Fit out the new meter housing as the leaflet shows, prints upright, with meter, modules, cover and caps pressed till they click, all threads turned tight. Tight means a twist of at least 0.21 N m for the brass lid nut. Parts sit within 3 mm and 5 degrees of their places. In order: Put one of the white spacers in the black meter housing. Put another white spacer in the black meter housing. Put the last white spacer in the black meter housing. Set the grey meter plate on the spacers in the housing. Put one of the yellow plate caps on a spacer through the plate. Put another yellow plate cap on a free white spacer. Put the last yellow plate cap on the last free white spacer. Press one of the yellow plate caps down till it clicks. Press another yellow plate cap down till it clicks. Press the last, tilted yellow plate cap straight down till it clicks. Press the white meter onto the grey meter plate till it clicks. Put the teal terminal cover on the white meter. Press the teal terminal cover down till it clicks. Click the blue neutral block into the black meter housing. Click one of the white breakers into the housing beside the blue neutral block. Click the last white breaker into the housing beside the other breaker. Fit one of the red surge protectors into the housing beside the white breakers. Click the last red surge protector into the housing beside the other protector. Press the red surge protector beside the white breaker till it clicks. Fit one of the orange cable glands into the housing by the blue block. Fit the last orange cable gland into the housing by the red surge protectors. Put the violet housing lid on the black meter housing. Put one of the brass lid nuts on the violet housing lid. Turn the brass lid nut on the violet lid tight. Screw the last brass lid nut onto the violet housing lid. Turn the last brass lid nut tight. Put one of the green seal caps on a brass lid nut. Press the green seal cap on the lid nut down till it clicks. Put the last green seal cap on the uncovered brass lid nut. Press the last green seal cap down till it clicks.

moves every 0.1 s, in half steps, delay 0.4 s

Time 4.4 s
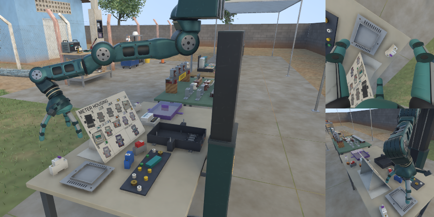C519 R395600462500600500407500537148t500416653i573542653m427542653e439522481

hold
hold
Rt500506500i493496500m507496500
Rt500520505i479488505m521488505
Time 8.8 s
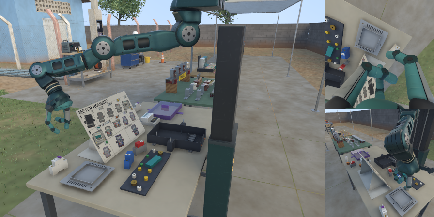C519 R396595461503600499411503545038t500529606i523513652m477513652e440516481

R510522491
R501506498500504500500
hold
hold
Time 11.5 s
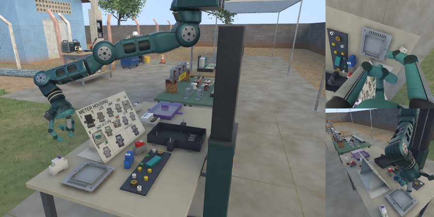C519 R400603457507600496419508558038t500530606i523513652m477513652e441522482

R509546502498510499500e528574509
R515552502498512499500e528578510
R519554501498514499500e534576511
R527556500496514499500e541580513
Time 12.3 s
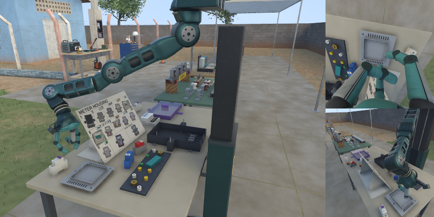C519 R404620457508599492428511569038t500529606i523513652m477513652e450547485

R566544504495516497500
R574540503494516495500
R578532504494514495500
R581524505495514497500
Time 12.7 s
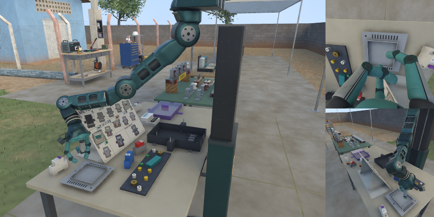C519 R414633458508599488437514577038t500530606i523513652m477513652e464565489

R583518505493512498500
R582510503493512496500
R580504503494512495500
R576500503494510495500
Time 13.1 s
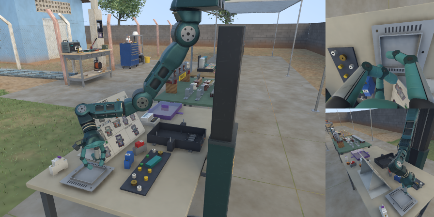C519 R430641459509598483447519582038t500529606i523513652m477513652e483579492

R571496500494508495500
R565492500496506495500
R556490500497506497500
R546490501497504497500
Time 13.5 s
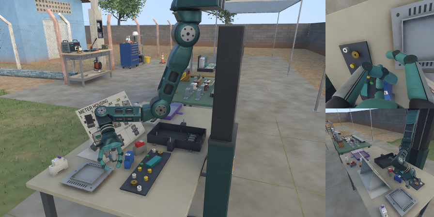C519 R448642460510597478455524586038t500530606i523513652m477513652e502587496

R536492502497504497500
R525494501
R515496500
hold
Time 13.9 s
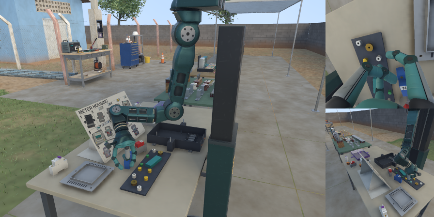C519 R462641460511596475460528587038t500529606i523513652m477513652e515589497

hold
hold
R500500500
hold
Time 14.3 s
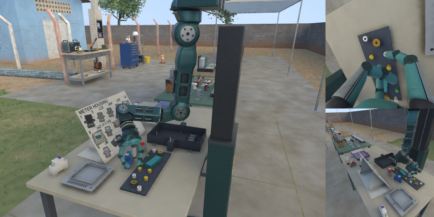C519 R467639460511596474462529588038t500530606i523513652m477513652e519589497

R500504500
R500508500498502501500
R500516500
R501524502
R500528500
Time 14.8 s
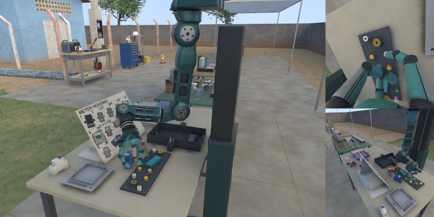C519 R467639460512596474461529588038t500530606i523513652m477513652e519589497

R500528500
R500528500
R500528500
R500526500
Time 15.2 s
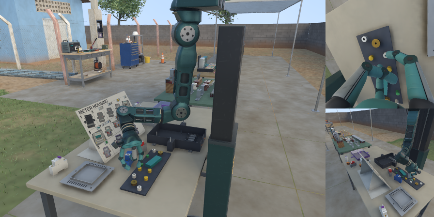C519 R467644460511595473462530588038t500529606i523513652m477513652e519589498

R500526500
R500518500
R500508500
R500502500
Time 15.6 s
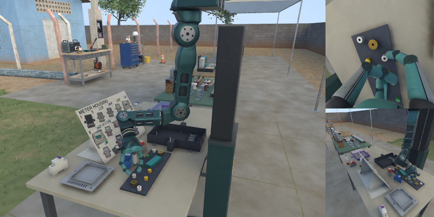C519 R467650460511596473462530588038t500530606i523513652m477513652e518589497

hold
hold
Ri491495500m509495500
hold
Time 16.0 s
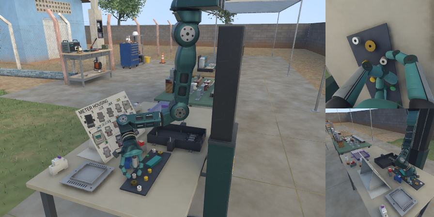C519 R467653460511596473462530588038t500529606i523513652m477513652e518589497

hold
hold
Ri496498499m504498499
Ri494497498m506497498
Ri492496498m507496498
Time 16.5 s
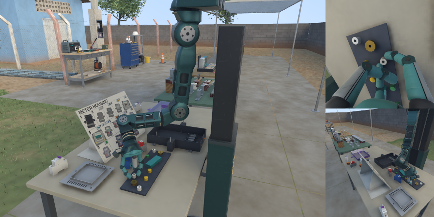C519 R467653460511596473462530588028t500529606i516509653m484509653e518589497

Ri491495497m509495497
Ri490494496m510494496
Ri490494494m510494495
hold
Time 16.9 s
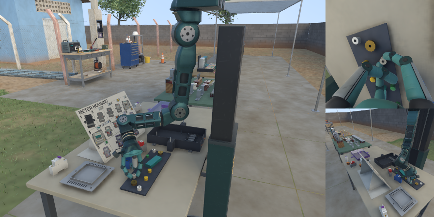C519 R467653460511596473462530588026t500530606i515509654m485509653e518589497

hold
R500482500
R499458504500502500500
R495432518500512500500
R492418536499528498500
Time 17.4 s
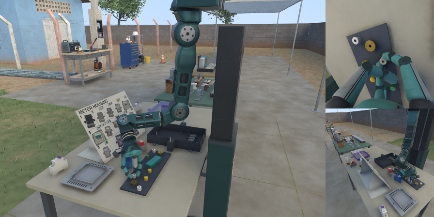C519 R467653460511596473462530588025t500529606i514508653m485508653e518589497

R488426572501552498500
R487446604502572499500
R490470622500582500500
R493488625500584500500
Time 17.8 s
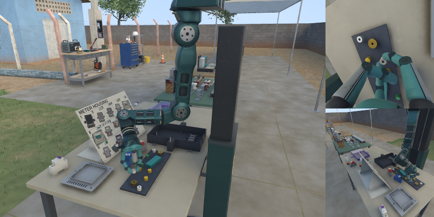C519 R466642462509596472468530590025t500530606i514508653m486508653e522589498

R501498629502586499500
R507502629504586499500
R513502630504586499500
R521502629502586499500
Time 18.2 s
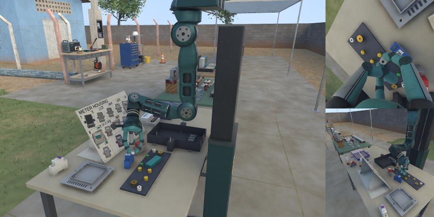C519 R463632485494595470518530594025t500529606i514508653m486508653e531589494

R530502629502584499500
R536500629504584499500
R541500625504584499500
R549502623502586499500
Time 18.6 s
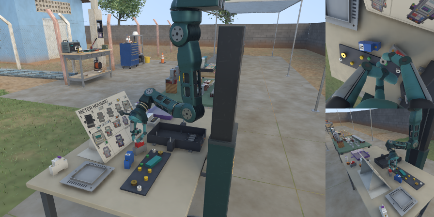C519 R464632512479595479570530565025t500529606i514508653m486508653e533588486

R556502619501586498500
R561506615503584497500
R562524603504578499500
R560544589502570499500
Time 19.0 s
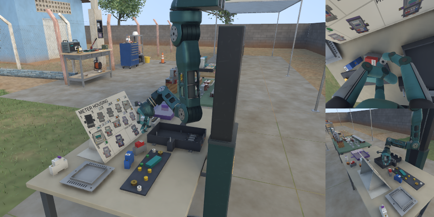C519 R471631540471595496595530512025t500530606i514508653m486508653e528588483

R540552557501546498500
R518550526501522498500
R506538507
R502522499
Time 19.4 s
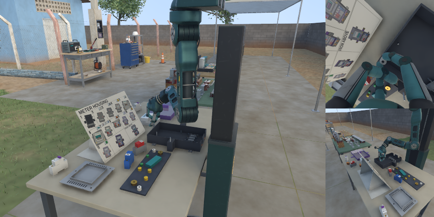C519 R484635564473596513585529457025t500529606i514508653m486508653e525588484

R502510499502500499500
R500506500
hold
hold
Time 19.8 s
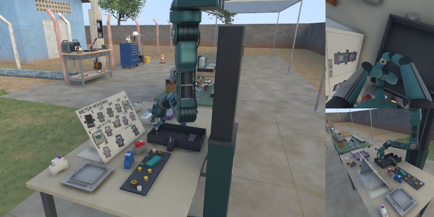C519 R488644569476596516578529444025t500530606i514508653m486508653e525588485

R500500500
hold
hold
R500502500
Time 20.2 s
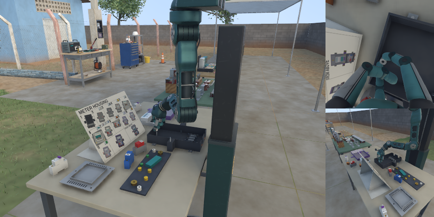C519 R488645569477596517578529444025t500530606i514508653m486508653e525588484

R502504501
R503506503
R502508501
R500510500
R500512500
R500512500
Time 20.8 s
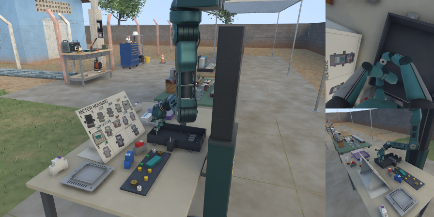C519 R488646569476596517578529444025t500529606i514508653m486508653e525588485

R502512499
R500512500
R500510500
R500510500
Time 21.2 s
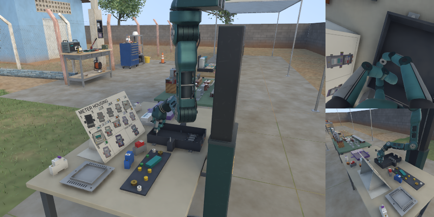C519 R488648569477596517578529444025t500530606i514508653m486508653e525588485

R500512500
R500512500
R500512500
R500510500
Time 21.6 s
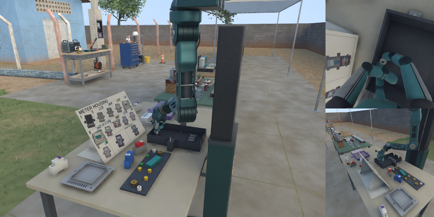C519 R488651569477596517578529444025t500529606i514508653m486508653e525588485

R500508500
R500506500
hold
hold
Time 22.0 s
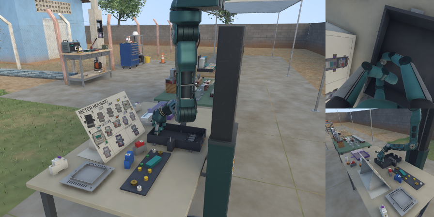C519 R488653569477596517578529444025t500529606i514508653m486508653e525588486

Ri507504500m493504500
Ri513508500m487508500
Ri513508499m487508499
Rm489507499
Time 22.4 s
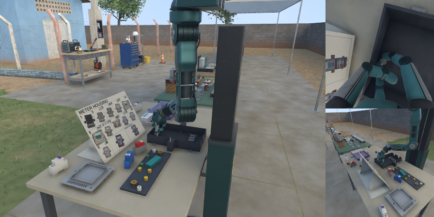C519 R488654569476596517578529444025t500530606i514508653m486508653e525588486

Ri500500501m493504500
Ri496497501m499501502
Ri494497501m505497503
Ri491495500m512493502
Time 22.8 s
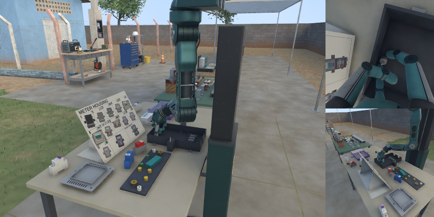C519 R488654569477596517578529444043t500529606i526515652m474515652e525588486

Ri496498500m512493502
Ri499499500m513492500
Ri502501500m509495499
Rm502499498
